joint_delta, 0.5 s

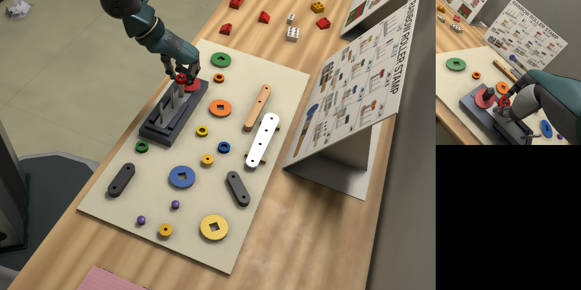R joints 16 72 124 -54 13, 443 -88 98, 6 12 -99, 90 -44 1, 12, tips 16 27 124, 15 64 125, 6 44 63. Torso joints 858. Base. Camera 289 -805 763, 22 59 -78, 97 -24 10

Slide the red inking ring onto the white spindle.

R499563446493500488t499507498i501493498m500501500 B500500500
